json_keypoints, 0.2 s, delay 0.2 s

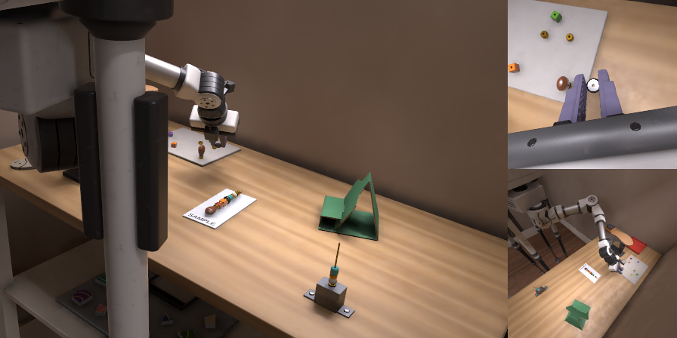R 869 -19 69, 63 6 -78, 9 -100 -1, 16. Base. Camera -351 -400 572, 89 20 -41, 26 -96 9
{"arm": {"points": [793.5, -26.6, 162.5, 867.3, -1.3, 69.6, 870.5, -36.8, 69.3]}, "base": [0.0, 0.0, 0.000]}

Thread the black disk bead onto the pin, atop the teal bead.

{"arm": {"points": [710.5, -85.7, 177.1, 786.2, -77.8, 83.8, 785.6, -97.9, 83.8]}}
